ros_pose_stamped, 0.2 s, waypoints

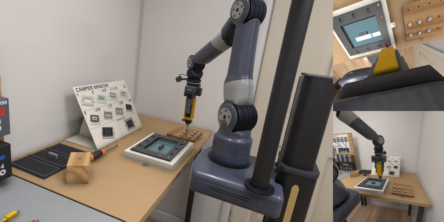R 303 -195 204, 0 0 -100, 6 -100 0, 42. Base. Camera -28 899 481, 37 -90 -25, -91 -40 11
pose: {position: {x: 0.3031, y: -0.1954, z: 0.2038}, orientation: {x: -1.000, y: -0.029, z: 0.001, w: 0.000}}
gripper: {position: 0.0418}
base: {forward: 0.0000, left: 0.0000, turn_left: 0.000}

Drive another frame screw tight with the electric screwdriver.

pose: {position: {x: 0.3048, y: -0.1954, z: 0.2185}, orientation: {x: -1.000, y: -0.029, z: 0.000, w: 0.000}}
gripper: {position: 0.0320}
base: {forward: 0.0001, left: 0.0000, turn_left: 0.000}
